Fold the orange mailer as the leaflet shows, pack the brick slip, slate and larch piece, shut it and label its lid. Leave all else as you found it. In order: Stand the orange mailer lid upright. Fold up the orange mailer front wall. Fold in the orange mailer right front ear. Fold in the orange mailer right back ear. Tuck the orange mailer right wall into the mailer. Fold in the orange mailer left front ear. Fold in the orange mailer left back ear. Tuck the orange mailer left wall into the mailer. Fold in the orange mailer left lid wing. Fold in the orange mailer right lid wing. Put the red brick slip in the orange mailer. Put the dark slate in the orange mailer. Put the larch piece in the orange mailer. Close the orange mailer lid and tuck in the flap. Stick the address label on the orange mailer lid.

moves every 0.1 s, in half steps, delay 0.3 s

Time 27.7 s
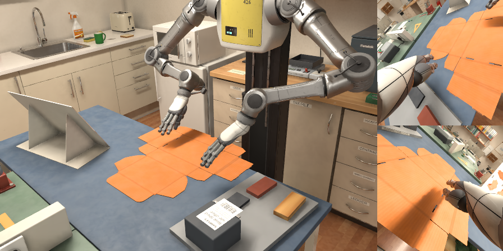C527 R483680597499600498443498418040t530604601i529655605m505665610r481656606e452622694 L529667508514599503597486519039t530395601i529345604m505334610r481344606e632592515

R571526487491492505500e542536476 L493494466500534500500
R573528488493490505500e541532474 L494494465500536500500
R571526487493490505500e542530476 L494496465500536500500
R554522491493494503500e535524483 L491504468503530507500
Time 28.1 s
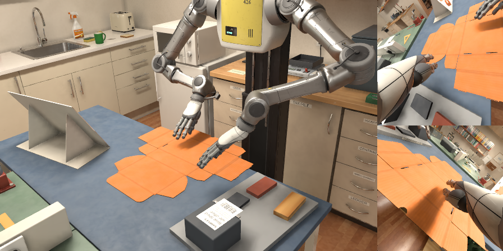C527 R498686594495600492448491415040t530604601i529655605m505665610r481656606e461630690 L528666501514599499599486493039t530395601i529345604m505334610r481344606e627583510

R527518496496496501500e517512493 L488516474507520519500
R508516501e504502499 L486526473508512526500
R499514504 L488530474510508528500
R497514504 L486530473509508530500
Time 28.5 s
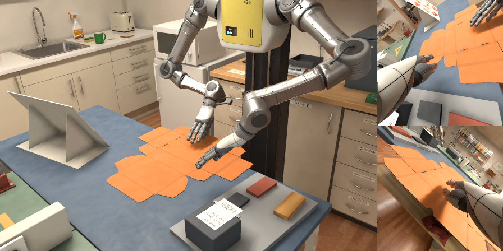C527 R509691591493599488453486413040t530604601i529655605m505665610r481656606e468635687 L526667494510599498596490472039t530395601i529345604m505334610r481344606e622579507

R498514502 L486532475509508530500
R500512502 L486532473510508528500
R500512502 L486532473510510528500
R500514502495500503500 L487524482506508523500
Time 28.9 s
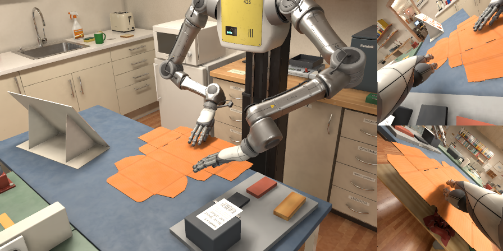C527 R509694591493599487453486413040t530604601i529655605m505665610r481656606e469635687 L522674488489599505593512466039t530395601i529345604m505334610r481344606e620587510

R498520502486500512500t500500501 L493512495
R496522499481502519500t500500501m499499501e516510503
R496524499479502519500m500500501
R494524497479500519500t499497504 L495508503501500504500
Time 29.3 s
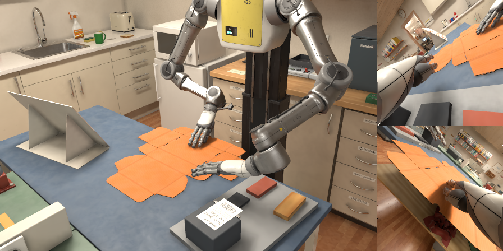C527 R509697590489598483454480414037t531607598i529655605m505666610r481656606e471636688 L518680483472595513587531462039t530395601i529345604m505334610r481344606e612601515

R492524497481500519500t499495506 L487528504506498515500
R493522495480500521500t498494507 L481546507509498522500
R491522494478500521500t498494507 L481550507510498524500
R492518497483500516500 L468540525509498518500
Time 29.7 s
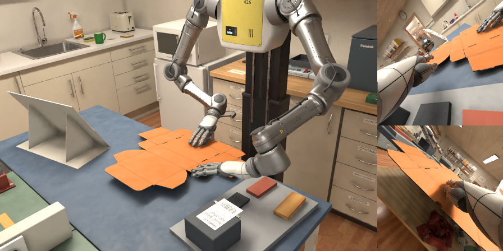C527 R507702589475591468458460419036t531608597i529655605m505666610r481656606e475639688 L517682484467593514586536463039t530395601i529345604m505334610r481344606e609604517

Rt499495506 L447520550507498507500e465522517
Rt499495506m499500500 L431504566504498501500e486514512
Rt498494507 L428498571504500499500e486514512
L428498571504500499500e479514515
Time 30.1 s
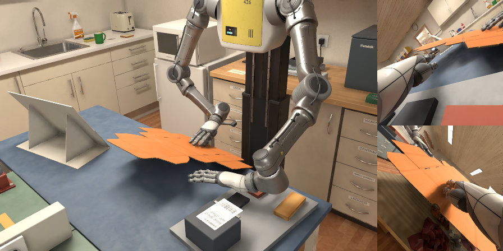C527 R506704587465583457463446424038t531606599i529655605m505666610r481656606e478640687 L509691489455587520581549467039t530395601i529345604m505334610r481344606e598612523

L428500571504500501500e473514516
L445498554504500501500
Rt498494506m500499500 L471498528
L495496507
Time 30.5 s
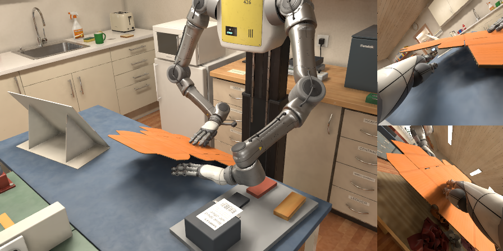C527 R506704587465584457463446424040t531605600i529655605m505667609r481656606e478640687 L494691503456587523581549469039t530395601i529345604m505334610r481344606e594615525

Rt498494507
Rt498493508
Rm500498501
R501496504509500493500t499496505e488496498
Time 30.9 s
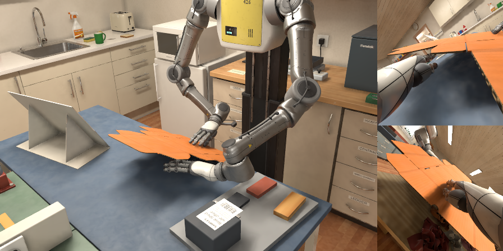C527 R506704587465584457463446424041t530604601i529655605m505667608r481656606e478640687 L490691507456586524581550470039t530395601i529345604m505334610r481344606e593615526

R505486507519500481500m499498502
R505480509529500474500t499496505m499498503 L500498502
R504480511531500473500t499497503
R505480509530502475500m500496505e478488498
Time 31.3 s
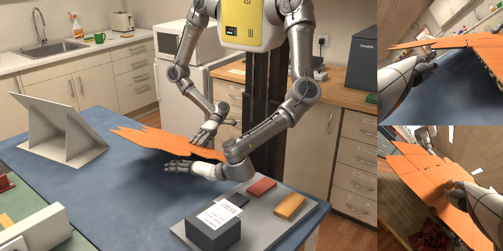C527 R506703588470588462461453421042t530603603i529655605m505666608r481656605e476639687 L490691507456586524581550470039t530395601i529345604m505334610r481344606e593615526

R501482506532502477500t500499501m500495507
R499482504532500479500t501502498
R500484502532500479500t501504496m499494508
R500484502534502477500m499495507 Li500500499
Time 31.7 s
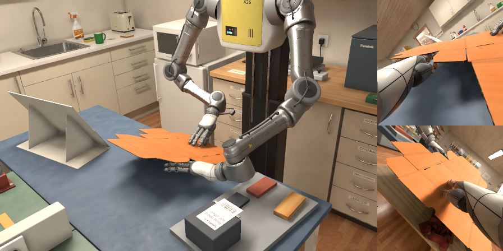C527 R508699590484596478455473415045t529600606i529655605m505668606r481657604e473638689 L490691507456586524581550470039t530395601i529345605m505334610r481344606e593615526

R500486502536502477500t501502497m499494508r499498502e474488461
R498490500536500477500m499493509
R496494497535498481500m499490511
R494498497533500483500m500490512r500498502
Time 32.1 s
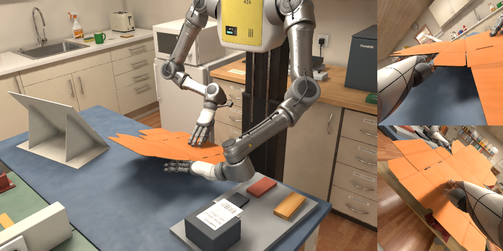C527 R510693592498600496452496412043t530604602i529655605m505670604r481657604e469636685 L490691507456587524581550470039t530395601i529346605m505334610r481344606e592615526

R494500497533500481500m500489513r500498502
R494504499531500483500m500490512r500499502 L495482505502508500500
Rm501488514r501498502 L488458512504522499500
Rm501487514r501500501 L483442517507534497500
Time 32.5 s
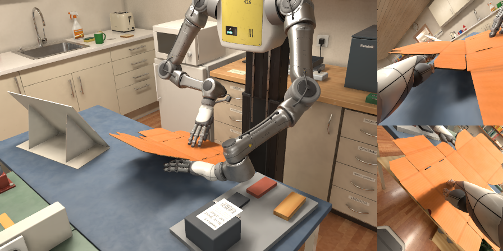C527 R510689592505599509452510413042t530604601i529655605m504670605r480656605e466634680 L490691507456587524581550470039t530395601i529346605m505334610r481344606e592615526

R497518504m502486515 L483438519507536495500i501499499
Rr500501500 L492448527503534492500
Rm502486515r500499501 L506462535498530486500e485466479
Rm502485515r500497503 L518472541495526483500i501500501e502468478
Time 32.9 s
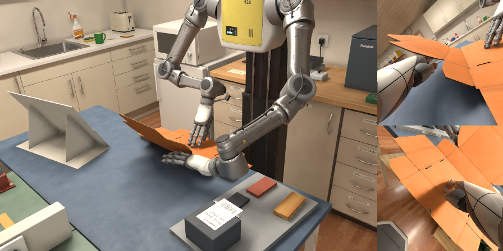C527 R509688591506599513452514413042t530604601i529655605m503669606r481656606e465634679 L488681510463586536574550456039t530395601i528346605m505334610r481344606e584610523

Rm502484516r500500499 L521474544491526482500
Rm502484516r500502497 L524486542489522480500i501500501
L524498540484514475500i501499499
Rm503484516r500502496 L528508539482508473500i501500499
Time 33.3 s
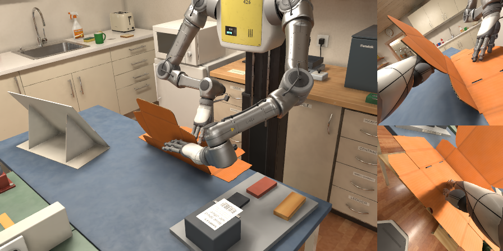C527 R509688591507599514453516413041t530604601i529655605m504668607r481654609e465633678 L491675518481590538569540440040t530395601i529345605m505334610r481344606e584603518

Rm503483516r500502495 L530508537480506472500i500501500
Rm503483517 L525508532480504474500
Rr500501496 L516506527480502472500i499501500
Rr500501499 L511506522480502472500t500502502i499501500e474470488
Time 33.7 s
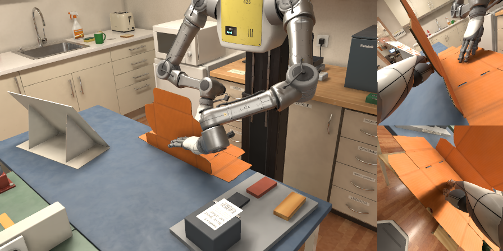C527 R509689591507599514452516413041t530604601i529655605m504668607r481656607e465633678 L497676525501596528570519431038t531395600i529346607m505334610r481344606e588598515

Rm503481518r500500501 L509506522480502472500i500497496e467470491
Rm503480519r500500502 L511500522482498471500i501495494
R503514507513498492500m503480520 L514492525485496469500i502495493
Rm503480519 L518486527485496469500i503496494
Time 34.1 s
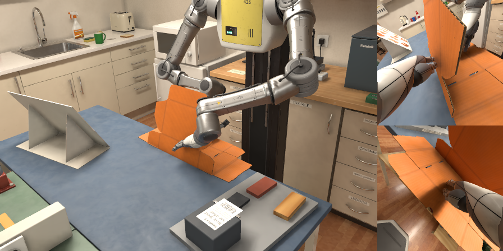C527 R509689591507599514452516414041t530604601i529655605m504668606r481657604e465634678 L501677530521597514570495429036t531395600i527349610m505334610r481344606e585592512

Rm503479520 L520484528483494467500i503497495
Rm504478520 L520488530486496473500t500499499i504497494
L517492533489500482500i505497494
Rm504478520 L519496535490502488500i505501499
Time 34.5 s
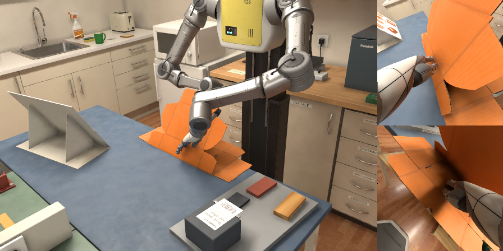C527 R509688591507599514453516413041t530604601i529655605m504668608r481657605e465633678 L505675534542591505570471435040t530396602i526346607m505334610r481344606e579587511

Rm504478520 L520498538492504489500i507498495m501500500
L524502540494506487500i507497494
L524504542492506487500i509496492
L520508538494508487500i515497492m505501501e477498504
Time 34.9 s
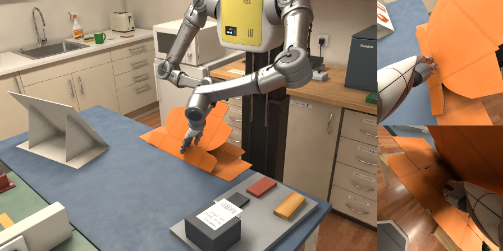C527 R509688591507599513452515413040t530604601i529655605m504666610r481657605e465633678 L508673539549587500569461439039t530395601i522345605m502334610r481344606e578585510

Rm504483515 L514510527498512489500i516499495
Rm504484514 L507510509505514495500i515499495m512502504
L502508488512516502500i512501500m514503505
L498504473515516507500i511503503m516503505
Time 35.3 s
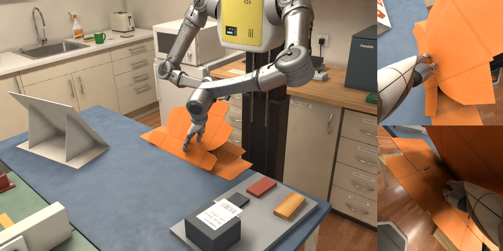C527 R509688591506599512452514413039t530604601i529655605m504663613r481657605e466634678 L511672543552586498570456444043t530395601i525340594m493332606r481344606e579583509

Rm504485513 L494498465517512509500i506504505m515503504
Rm504486513 L489506458514510514500i505504506m513504504
R501520506m504486512 L481522454513508522500i502503506m508504503
L479534454512506526500i499503506m501501501
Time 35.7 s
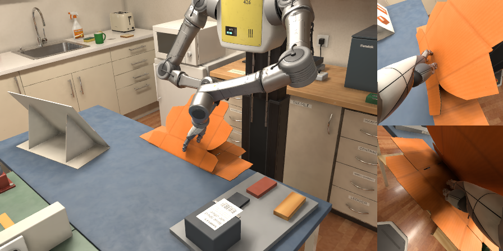C527 R509688591506599512452514413039t530604601i529655605m505663613r481657605e465634678 L510673539546589504570467437042t530395601i538341594m506334609r481344606e582584509

Rm503486512 L477536454510504528500i497503505m494498499
L482532459508502526500i497503505m492497498
Rm503486513 L491526468507502521500i497502504m494499499
Rm503487512 L496522473507500519500i497502504
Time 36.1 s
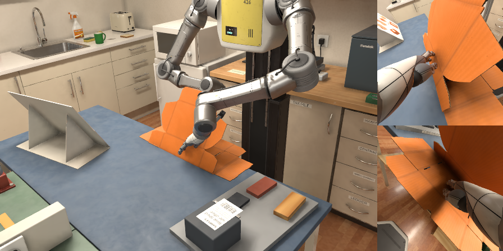C527 R509688591507599513452514413039t530604601i529655605m505664611r481657605e465634678 L505679529529595511572486432039t530395601i538343600m511336611r481344606e585591511

L498522473507500519500i497502504
Rm503488512 L500520476505500517500i496503504
L501516480504498513500i495503505
L501514482504498511500i495502503
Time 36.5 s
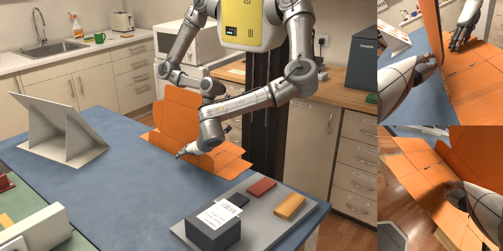C527 R509688591507599513452515413039t530604601i529655605m505664611r481657605e465634678 L502684523514597517573501432039t530395601i534345603m505335610r481344606e587597514

L501512482506498511500i497500500
L501514482506496511500i500497496
L503514482506496511500i501497496
R499506504518498489500m503488512 L513504472502496511500
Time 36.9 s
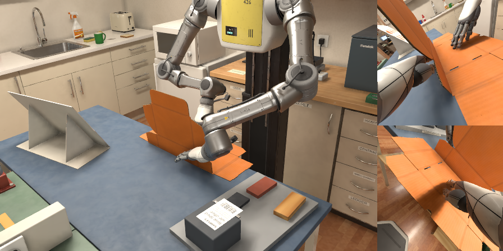C527 R509688591507599513452515413040t530604601i529655605m505665611r481657605e465634678 L502687519505598521573511433037t531395601i528348609m505335610r481344606e587601516

R498488502525498486500 L531490458497496506500i501497497e526488488
R498472500527498484500 L545480449493494503500e540476480
R500462500527498486500m501490510 L549476445492494501500
R502456502522498487500m501490509 L551476448492494501500
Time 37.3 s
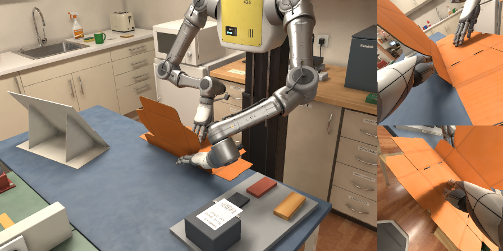C527 R509686591509598517453519414039t530604601i529655605m506664612r481657605e464633677 L505688513498597523575517436037t530395601i529348608m505335610r481344606e590602516

R502454502518498491500m500494506 L549476449494494501500i500498497
R521466520507496497500m498504496e494494485 L546470455492496499500
R551486551491492505500m498509491e511510522 L545460463489498492500
R573500577480490509500m498509491e526522553 L542450468488500488500i500499498
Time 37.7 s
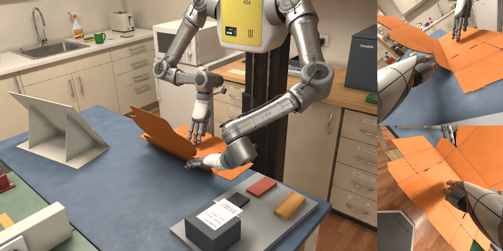C527 R509678592516594530455534417034t530604601i529655605m507653623r481657605e462631671 L515683500496598518577515438039t531395601i529346606m505335610r481344606e600597513

R579506586476490510500m499508491e534524564 L543448471488500486500i500498497
R580508584476488510500e538522565 L543448471488500486500
R580510582476488510500e541520561 L542450468488500486500i500497497
R561506563483492507500 L530464475491500490500
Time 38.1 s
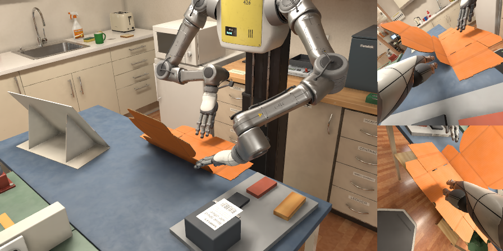C527 R522676604509598520459522411039t530604601i529655605m505663613r481657605e466634679 L524674492503600509578504438038t531395601i529348608m505335610r481344606e609588509

R529504531 Li500497496
L502498500i500498497
Li500500499
hold
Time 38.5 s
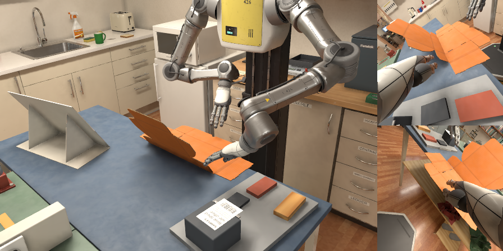C527 R534677616503600508463508407040t530604601i529655605m505665610r481657605e473638689 L531667487509600503578495438039t531395601i529345605m505335610r481344606e613581506

Li500501501
hold
R499500504 L501496506
R497502504
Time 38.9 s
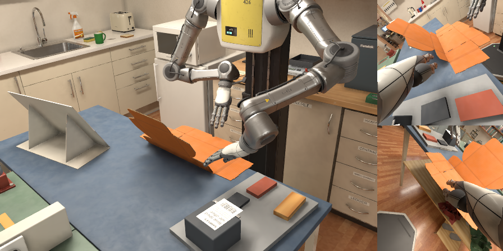C527 R534678615503600508463509407040t530604601i529655605m505665610r481657605e473638689 L531667486509600504578495438039t531395601i529345604m505335610r481344606e613581506

hold
hold
hold
L500498502t499504504i500502503
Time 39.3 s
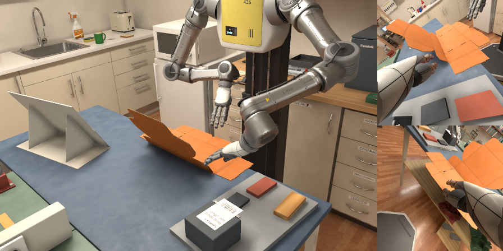C527 R533678616503600508463509407040t530604601i529655605m505665610r481657605e473637689 L531667487509600504578495438039t531395601i529345604m505335610r481344606e613581506

Lt494526522i499512513m500508508r501503503
Lt487562535i498522520m501526518r503513512
Lt481597529i497531523m502538521r505522517
Lt485586513i497530518m502536516r506534520
Lt491555500m501528508r504524513
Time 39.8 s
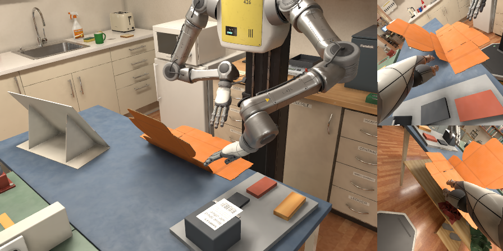C527 R534678616503600508463509407040t530604601i529655605m505665610r481657605e473637689 L531667487509600504578495438052t525419621i528356616m505344619r482348610e613581506

Lt496527495i499511505m500516503r502517507
Lr501510503
Lt499504499i500503501
R505518509491498503500 L492498525498500502500t501496500i500505501m500504500r500507501
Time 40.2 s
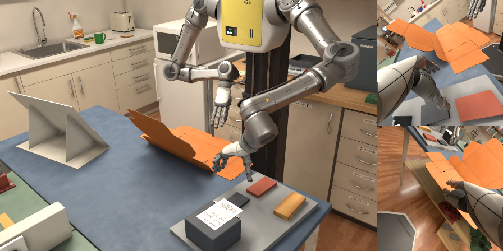C527 R534678616503600508463509407040t530604601i529655605m505665610r481657605e473637689 L531667487509600504578495438102t510504635i525386634m507385635r488380629e613581506

R513546518481496507500 L482500558497502508500t501492501i500508501m500508500r500508500e518500503
R518566527474494510500e502496537 L475500581496504512500t502490500i500510500m500510500r500510500e522500504
R519572531470494509500e504498535 L472498587496504513500t502491500i500510500m500511500r500511500
R513576522472494510500e504498525 L488506585496500512500t499500500i500499500m500501500r500506500
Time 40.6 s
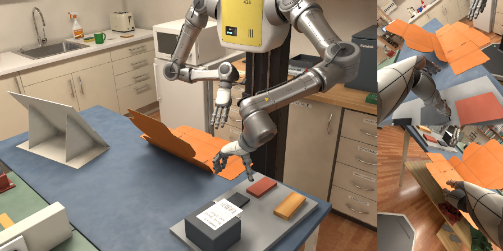C527 R535682616501600502465502407040t530604601i529655605m505665610r481657605e473637692 L529668492507600503578496438096t510504634i525392636m507391635r488390631e615581507

R502580511477494506500e504500511 L513516581499496506500t500489500i500505500m500505500r500506500
R496582501479494505500e504502499 L530520578500494502500t500498500i500501500m500502500r500502500
R492584497479494505500e507506493 L534524578500494500500m500505500r500502500
R489564492483496503500e508506487 L507520582502496500500t499500500i501500500m500501500
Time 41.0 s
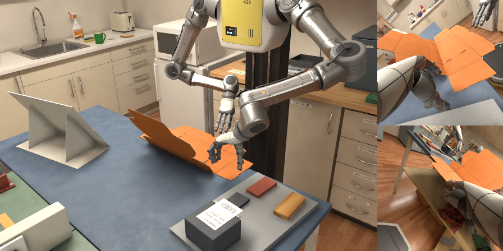C527 R537698620494598483469482407040t530604601i529655605m505665610r481657605e475637697 L527669509500600500578499438083t511498634i525398636m507398635r488400631e621581508

R486532488489500502500e500502486 L463516581502498502500t500486500i500507500m500504500
R481510481494502501500 L430514580t500501500i500500499m500501500
R479504478496502501500 L422512581t500501500i500499500m500501500
R481502479496502499500 L424512581t499508499i500498500
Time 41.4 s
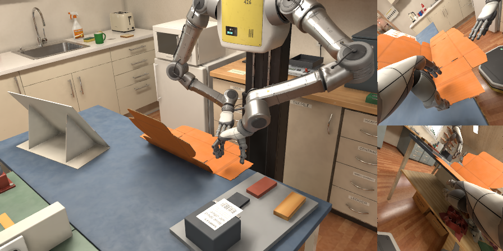C527 R535711617491595471472469409040t530604601i529655605m505665610r481657605e476638695 L527674526500600500580500440072t512491634i525403636m506403635r488402631e624585510

R483504481496504501500 L424512581502500502500
R483504481496504501500 L426512579
R483504479496502501500 L426512579
R486502484496500501500 L446522560
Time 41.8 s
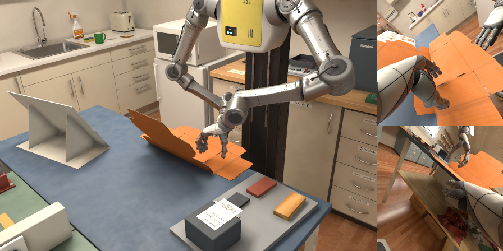C527 R530712612490594468471467410040t530604601i529655605m505665610r481657605e475638693 L511677542500600501580501440074t511494634i525403636m506404635r488402631e611597513

L473532530
L497540506
L504540501
R510472504500504500500e498498502 L504530501
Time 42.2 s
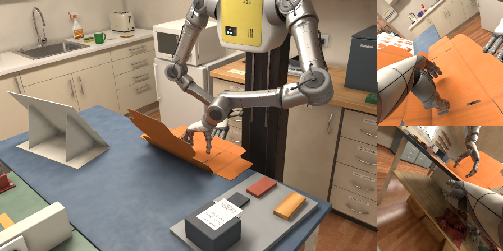C527 R528713609489593466470464411040t530604601i529655605m505665610r481657605e475638692 L499682554500600501580501440074t511494634i525403636m506404635r488402631e600607519

R517430509498508502500e500498512 L504520499
R511416506502506500500e493496517 L504520499
R497426493509502497500m500501500e482492509 Lt500497501m500498501
R486436486513502494500m500501499e476488498
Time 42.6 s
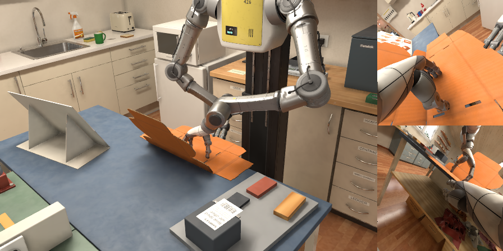C527 R530706610488593466468464412039t530604601i529655605m505664611r481656606e475638693 L499685554499600501580501440076t511496633i525403636m506405635r488402631e599609520

R482440485515500494500m500503497e477488492
R481442479519504493500m500502497r500502497e483494483 Lt501496501
R482446471526510492500m500505495e495500471 Lm500497501
R483448465528512490500m499505495r499504495e503506458
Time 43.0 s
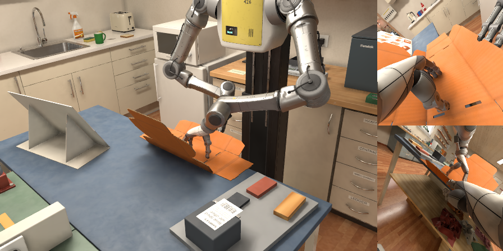C527 R528693609491596475466474410038t530604601i529655605m505662614r482652610e470636694 L499685554499600500580501440076t511497634i525404636m506405635r488402631e599609520

R482450463530514489500r499506493e506508450 Lt501495500m500497501
R479456464530510489500m498509489e501504445 Lm500496501
R475464466528506488500m498507491r499504495e491496446
R473472469528502488500m497507490r499503497 Lt501495501m501496502
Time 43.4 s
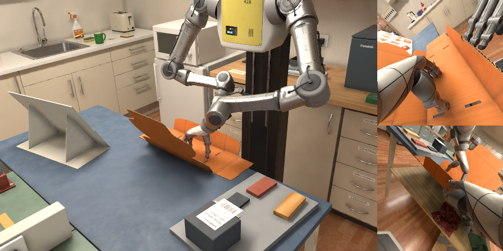C527 R525683604499600496457496410038t530604601i529655605m506662615r482654607e470636686 L499685554499600500580501441076t511496634i525403636m506405635r488402631e599609520

R471476469529500486500r500501500
R471482469529500486500m497507491r500499502 Lt501494501
R471494469528502488500m497505494r500498503
R490496488513502496500r500498502
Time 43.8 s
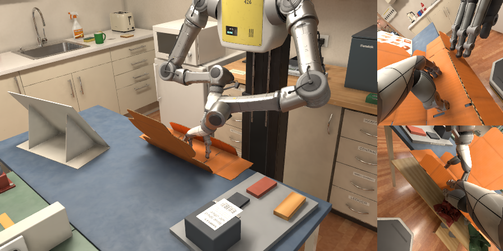C527 R521677599508599514456516412039t530604601i529655605m506663612r481659602e468635678 L499685554499600500580501440076t511496634i525403636m506404635r488402631e599609520

R515496519493502505500m497504495
R529502535485502508500m497504495e513512532
R527510533482500509500m498504496
R522516528482500509500m499503496 L506522501502502500500
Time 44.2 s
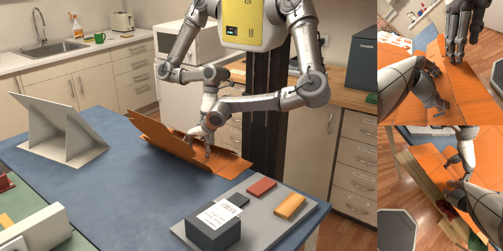C527 R520674597512596525457527414041t530604601i529655605m504667608r481656606e467634672 L499685554499600500581501441075t511495634i525403636m507404635r488402631e600609520

R520518526485502508500m499502497 Lt501494500m501496501
R518518525487498506500m500499500
R512516526489492504500m500499501
R506516527491486503500m501498501 Lt501494501
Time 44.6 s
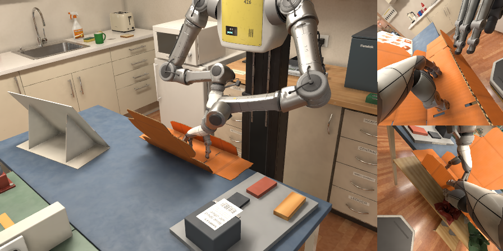C527 R524676602506599513456514411042t530604601i529655605m503670605r481656605e469636677 L499685554498600500580501441075t511495634i525403636m507404635r488402631e600609520

R504516527491486503500m501503496 L504520503m500496501
R484512538493480503500m501501498e455470537
R454504559496472501500m501500499e416436555 Lm500496501
R430500572498466498500m501500500e395408572
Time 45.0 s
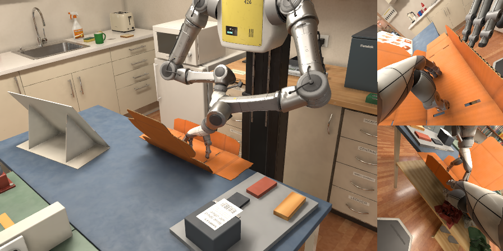C527 R527680608501600504463504407039t530604601i529655605m504664612r481656605e468635686 L499685554499600500581501441075t511495634i525403636m507403635r488402631e600609520

R423500575498464498500m501500500e400392579
R421498574498464498500m500500499e410382579
R423498575498464498500m500500499e425376577
R423498575498464500500m500500499e439374573 Lt501493500
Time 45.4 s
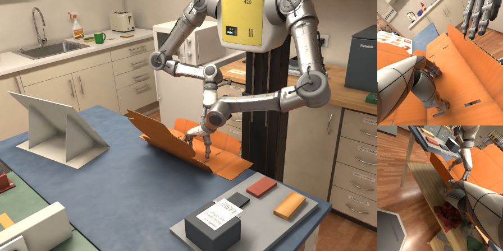C527 R514681621500600502485502401039t530604601i529655605m505663614r481656605e450619700 L499685554499600500580501441075t511495634i525404636m506404635r488402631e600609520

R423498573498464500500m500506493
R442500557500472498500
R471500528
Lt501492501
